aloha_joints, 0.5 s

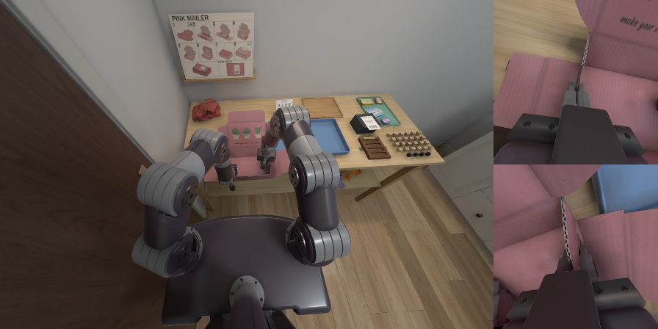R joints -7 54 21 83 -2 16 17, 502 -135 819, 10 0 -100, -14 -99 -2, 19. L joints -24 41 53 83 27 -42 -1, 493 68 826, 69 2 -72, 4 -100 1, 6. Torso joints 760. Base. Camera 9 -4 1621, 52 -3 -85, -6 -100 0
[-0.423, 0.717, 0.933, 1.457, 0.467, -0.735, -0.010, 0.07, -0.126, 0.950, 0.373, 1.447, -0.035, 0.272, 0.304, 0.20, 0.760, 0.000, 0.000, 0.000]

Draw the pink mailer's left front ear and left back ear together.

[-0.434, 0.761, 0.931, 1.420, 0.494, -0.768, -0.019, 0.00, -0.124, 0.925, 0.372, 1.463, -0.015, 0.277, 0.282, 0.19, 0.760, 0.000, 0.000, 0.000]
